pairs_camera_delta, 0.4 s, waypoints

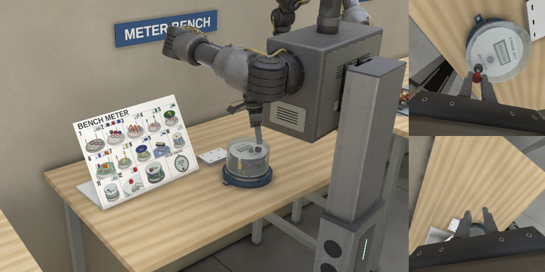R 305 -279 1913, -1 90 43, 99 7 -12, 26. L 193 11 1639, 16 89 43, 5 -44 90, 19. Base. Camera 893, 1 -90 -43

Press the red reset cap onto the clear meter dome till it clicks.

R: position x=+0 y=+0 z=+0 | L: position x=-1 y=+1 z=+0 grip=-19 | base forward=+0 left=+0 turn_left=+0.0
